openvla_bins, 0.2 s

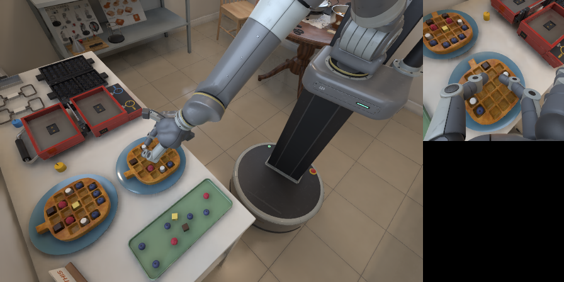R -203 19 670, -71 41 57, -1 -81 58, 21, tips 0 -23 176, 30 125 157, 0 21 179, -30 124 157. Camera 635, 5 -61 -79

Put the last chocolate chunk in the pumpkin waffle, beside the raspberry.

148 153 108 131 118 114 36 128 128 128 128 128 128 128 128 128 128 128 128
